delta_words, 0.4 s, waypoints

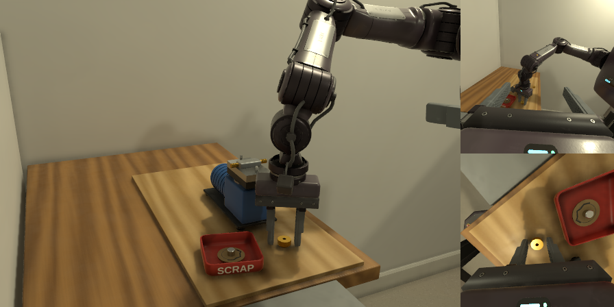R 105 406 699, 0 100 0, -100 0 10, 38. L 275 100 464, -41 10 91, 91 -7 41, 110. Base. Camera 434, 0 33 95, 100 -1 0

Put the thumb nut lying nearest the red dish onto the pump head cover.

R down 1 away 1 close 24 L right 0 tipaway 0 B500500500
